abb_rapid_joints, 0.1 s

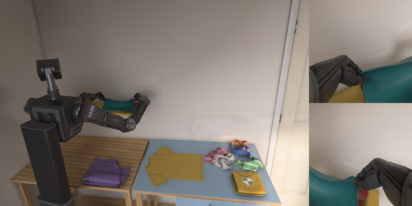R joints 46 26 -10 65 91 -53 -24, 698 -207 1258, 27 76 -59, 81 15 57, 0, tips 12 31 105, 18 41 105, 4 41 107, -11 39 103, -23 40 92. L joints 42 19 -38 103 2 -59 59, 652 55 1256, 57 -34 -74, -81 -14 -56, 0, tips 11 -34 105, 16 -44 106, 3 -43 106, -10 -38 102, -23 -40 92. Torso joints 939. Base. Camera -928 -1002 1906, 87 33 -36, 33 -94 -5
T_ROB_R: MoveAbsJ [46.4,25.6,-10.2,65.3,91.1,-53.4,-23.6], vmax, fine, tool0;
T_ROB_R: g_MoveTo 0.0;
T_ROB_R: Set_thumb [11.9,30.7,105.4];
T_ROB_R: Set_index [18.2,41.2,105.2];
T_ROB_R: Set_middle [3.7,41.1,107.2];
T_ROB_R: Set_ring [-10.8,38.5,102.6];
T_ROB_R: Set_little [-23.4,39.7,91.7];
T_ROB_L: MoveAbsJ [41.9,19.3,-38.0,103.4,1.5,-58.9,59.2], vmax, fine, tool0;
T_ROB_L: g_MoveTo 0.0;
T_ROB_L: Set_thumb [11.4,-33.7,105.3];
T_ROB_L: Set_index [15.7,-43.7,105.7];
T_ROB_L: Set_middle [3.4,-42.8,106.1];
T_ROB_L: Set_ring [-10.4,-38.5,102.5];
T_ROB_L: Set_little [-23.3,-39.9,91.9];
Set_torso [938.5];
Set_base [0.0,0.0,0.0];

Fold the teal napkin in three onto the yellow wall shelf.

T_ROB_R: MoveAbsJ [51.3,23.7,-10.2,59.6,91.8,-53.7,-26.5], vmax, fine, tool0;
T_ROB_R: g_MoveTo 0.4;
T_ROB_R: Set_thumb [13.9,51.1,97.7];
T_ROB_R: Set_index [17.1,32.2,101.9];
T_ROB_R: Set_middle [3.9,33.8,103.4];
T_ROB_R: Set_ring [-10.8,38.4,102.6];
T_ROB_R: Set_little [-23.4,40.2,91.6];
T_ROB_L: MoveAbsJ [44.8,18.9,-37.4,100.2,2.6,-56.0,58.4], vmax, fine, tool0;
T_ROB_L: Set_thumb [14.5,-52.9,97.8];
T_ROB_L: Set_index [16.7,-33.0,101.6];
T_ROB_L: Set_middle [3.7,-37.2,103.3];
T_ROB_L: Set_ring [-10.4,-39.2,102.4];
